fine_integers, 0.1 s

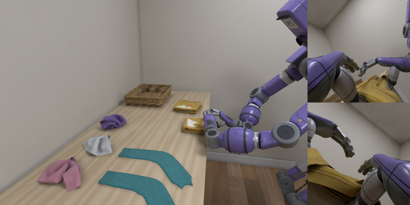R 581 -59 829, 95 1 -32, 32 0 95, 82, tips 15 0 124, 21 96 125, 4 98 125, -12 99 121. L 575 31 852, 15 -83 -53, -9 52 -85, 86, tips 15 2 124, 20 -97 126, 4 -100 125, -13 -100 121. Base. Camera 569 1154 1333, 27 -91 -30, -96 -28 -3
58099,-5913,82860,14372,14516,10438,8206,1493,16,12422,2109,9617,12521,439,9827,12493,-1223,9869,12137,57495,3129,85193,-2352,26671,-14759,8562,1484,239,12419,2049,-9688,12583,371,-9957,12540,-1282,-9971,12139,0,0,0

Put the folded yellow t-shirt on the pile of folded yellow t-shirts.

58092,-5913,83240,14460,14603,10366,7223,1493,616,12422,2109,9017,12521,439,9227,12493,-1223,9269,12137,57492,3276,85253,-2354,26675,-14755,7649,1491,-298,12422,2149,-9388,12583,371,-9457,12540,-1282,-9371,12139,16,-1,0
